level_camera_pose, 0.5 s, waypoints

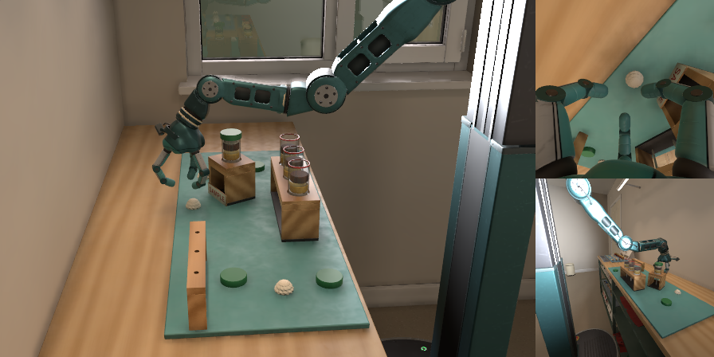R -196 620 1376, 0 100 -2, 95 0 30, 52, tips 0 -35 139, 29 17 139, -30 17 139. Base. Camera 703, 0 40 92, 100 0 0
R451655594500600498595500530052t500500500i500500500m500500500 B500500500

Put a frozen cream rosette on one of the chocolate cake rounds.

R450667596500600500596500528051t500500499
